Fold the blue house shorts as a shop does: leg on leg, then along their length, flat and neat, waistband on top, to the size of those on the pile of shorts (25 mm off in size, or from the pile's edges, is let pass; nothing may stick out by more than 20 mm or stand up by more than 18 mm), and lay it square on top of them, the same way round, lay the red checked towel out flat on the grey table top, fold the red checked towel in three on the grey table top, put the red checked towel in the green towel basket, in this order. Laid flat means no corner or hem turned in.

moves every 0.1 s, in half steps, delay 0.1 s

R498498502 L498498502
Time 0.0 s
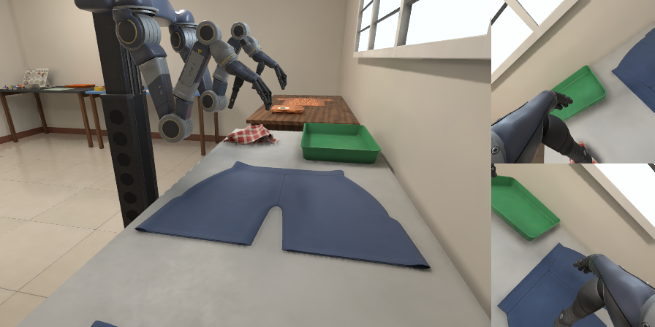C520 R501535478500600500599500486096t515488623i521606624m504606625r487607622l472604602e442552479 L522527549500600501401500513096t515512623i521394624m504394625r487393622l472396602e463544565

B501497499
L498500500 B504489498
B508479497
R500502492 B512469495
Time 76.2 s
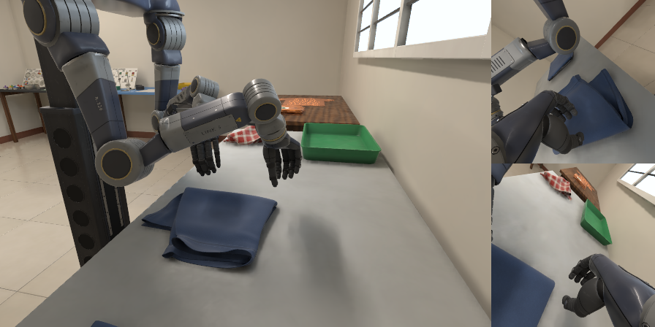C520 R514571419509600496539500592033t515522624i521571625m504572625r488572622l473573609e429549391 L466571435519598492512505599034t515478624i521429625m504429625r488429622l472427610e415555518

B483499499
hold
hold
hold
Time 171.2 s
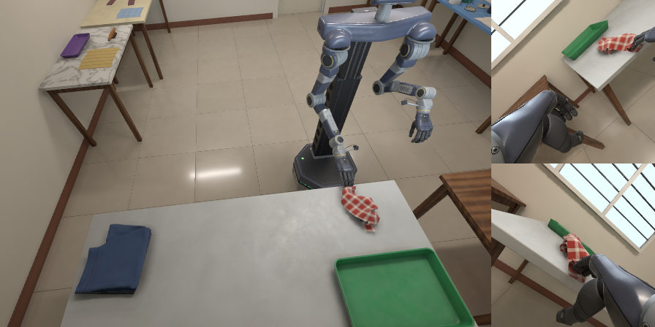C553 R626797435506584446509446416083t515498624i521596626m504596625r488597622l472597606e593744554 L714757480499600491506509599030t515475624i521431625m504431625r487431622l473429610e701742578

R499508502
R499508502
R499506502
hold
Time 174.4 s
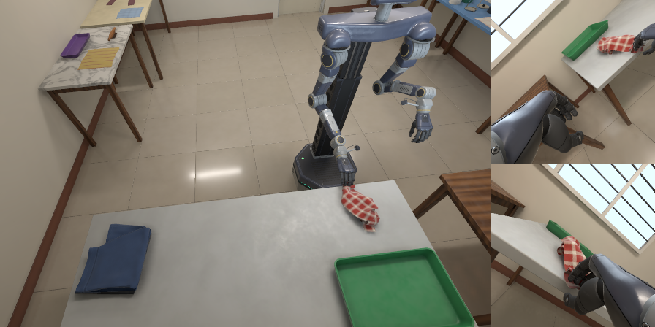C553 R626794433506584446509445417022t515529624i521565626m504567626r488564622l472566610e595745553 L714757480499600491506509599030t515476624i521431625m504431625r487431622l473429610e701742577

R499502502500500500500t500501500i500499500m500499499r500498500l500498500
Rt500504499i500496499m500495499r500495500l500496500
Rt500501500i500498499m500498500r500499500l500500499
Ri500498500m500495500l500501500
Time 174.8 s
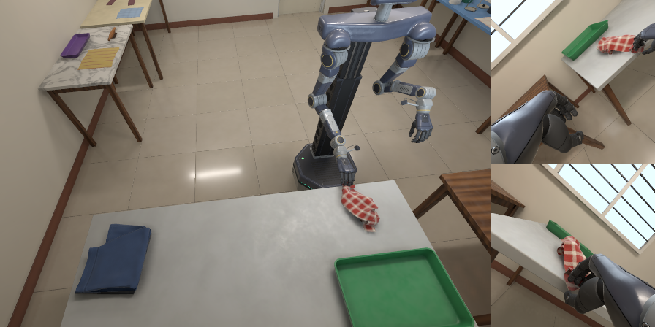C553 R626794433506584446509445417018t515532624i521563625m504566625r488561622l472563609e595745553 L714757480499600491506509599030t515475624i521431625m504431625r487431622l473429610e701742577

R499500502t500501500i500498500m500499500r500499500l500499500
R500496500t501510497i500493498m500497499
R499492498t500504500i500494500m500494500r500495500l500494500
Rm500495500r500495500l500494500
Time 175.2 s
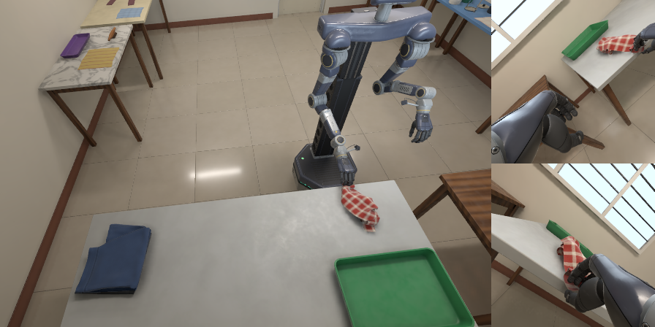C553 R626793432506584446509446417009t516537623i521559625m504563625r488559622l472561609e595745553 L714757480499600491506509599030t515475624i521431625m504431625r487431622l473429610e701742577

R500496500t499499502i500498501m500496501r500495500l500494500
Rt500502501i500495500m500495500r500495500l501494500
Rt500503500i500494500m500495500r500495500l501494500
Rt500505500i500494500m500494500r500494500l501494500
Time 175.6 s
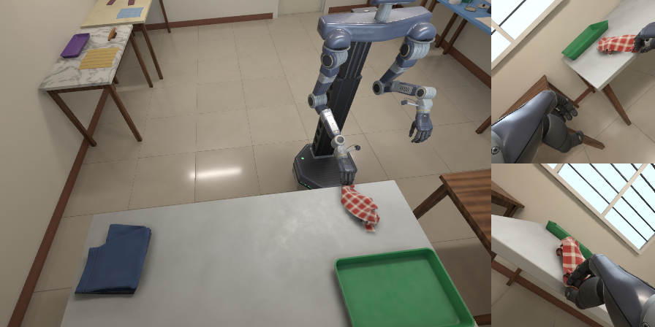C553 R626793432506584446509445417004t515537625i521555626m504558626r488553622l472553610e595745553 L714757480499600491506509599030t515476624i521431625m504431625r487431622l473429610e701742578

Rt500505500i500493499m500494499r500494500
Rt500505500i500493498m501493499
Rt500507499i500493498m501493499
Rt500507499i500495499m501498499
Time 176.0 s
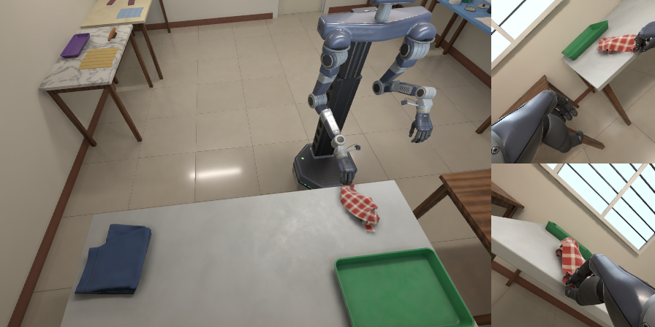C553 R626792432506584445509445417000t515538626i521552626m504555627r488548622l473549609e595745553 L714757480499600491506509599030t515475624i521431625m504431625r487431622l473429610e701742578

Rt501513496i499491497m500496498
Rt502522491i498486494m500493496
R499504502t503527488i498483493m500491496
R498492499
